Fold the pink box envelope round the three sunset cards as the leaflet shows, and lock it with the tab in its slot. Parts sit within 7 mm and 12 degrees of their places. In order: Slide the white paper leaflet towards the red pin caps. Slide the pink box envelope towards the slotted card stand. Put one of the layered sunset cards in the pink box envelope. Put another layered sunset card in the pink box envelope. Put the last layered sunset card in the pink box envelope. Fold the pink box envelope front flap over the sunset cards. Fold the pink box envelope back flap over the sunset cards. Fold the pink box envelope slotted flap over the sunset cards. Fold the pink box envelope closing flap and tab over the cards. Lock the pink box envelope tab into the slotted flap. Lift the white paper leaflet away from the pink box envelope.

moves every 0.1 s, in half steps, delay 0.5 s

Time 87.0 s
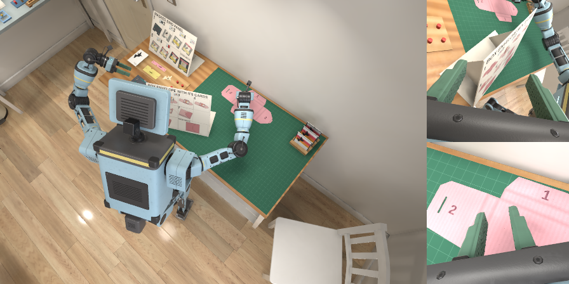C566 R528878509507577563599501487030e506854404 L358806500583554488519451415080e273831469

hold
hold
hold
R500514500
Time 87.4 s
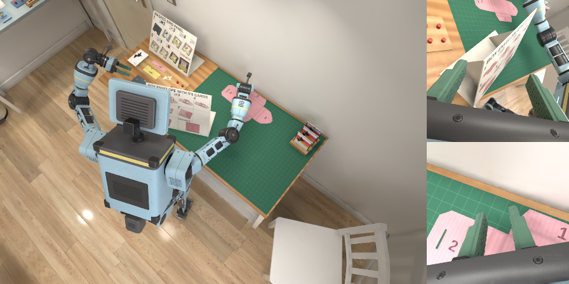C566 R529885523508577563599501487030e496851418 L358806500583554488519451415080e273831469

R497526499
R497532499
R499530498
R499526498
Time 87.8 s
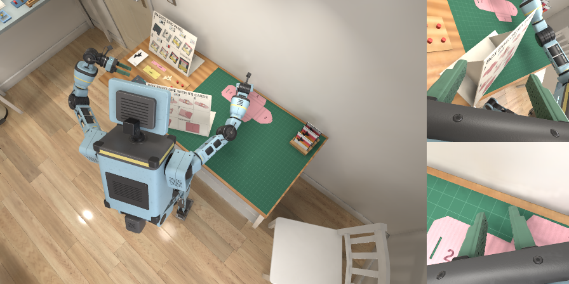C566 R529887525508577564599500487030e495851419 L358806499583554488519451415080e273831469

R499520498
R500510494
R502506487
R504508480
